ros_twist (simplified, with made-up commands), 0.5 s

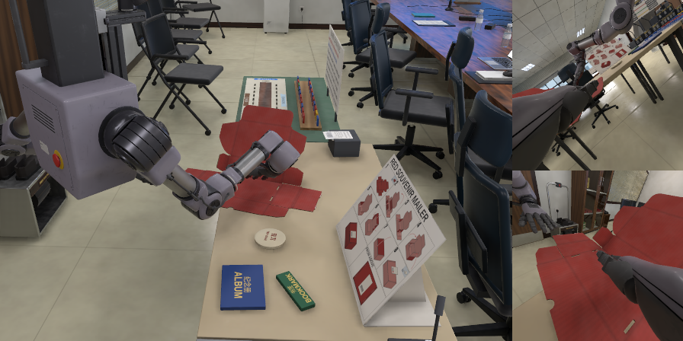R 528 -41 815, -35 13 -93, 45 89 -4, 29, tips 55 104 75, 30 144 97, 5 152 104, -20 145 98, -44 123 84. L 325 258 762, 22 -38 -90, -49 75 -44, 28, tips 55 -104 75, 30 -141 101, 5 -154 101, -20 -145 97, -44 -120 88. Base. Camera -425 -1085 1664, 60 64 -47, 73 -68 1

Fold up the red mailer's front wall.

right_twist: {linear: {x: 0.011, y: 0.027, z: 0.050}, angular: {x: -0.17, y: 0.56, z: -0.31}}
right_gripper: {position: 0.029}
right_thumb: {thumb_x: 0.000, thumb_y: 0.000, thumb_z: 0.000}
right_index: {index_x: 0.000, index_y: 0.000, index_z: 0.000}
right_middle: {middle_x: 0.000, middle_y: 0.000, middle_z: 0.000}
right_ring: {ring_x: 0.000, ring_y: 0.000, ring_z: 0.000}
right_little: {little_x: 0.000, little_y: 0.000, little_z: 0.000}
left_twist: {linear: {x: -0.094, y: -0.060, z: -0.038}, angular: {x: -0.10, y: -0.11, z: 0.02}}
left_gripper: {position: 0.028}
left_thumb: {thumb_x: 0.000, thumb_y: 0.000, thumb_z: 0.000}
left_index: {index_x: 0.000, index_y: 0.000, index_z: 0.000}
left_middle: {middle_x: 0.000, middle_y: 0.000, middle_z: 0.000}
left_ring: {ring_x: 0.000, ring_y: 0.000, ring_z: 0.000}
left_little: {little_x: 0.000, little_y: 0.000, little_z: 0.000}
cmd_vel: {linear: {x: 0.000, y: 0.000}, angular: {z: 0.000}}
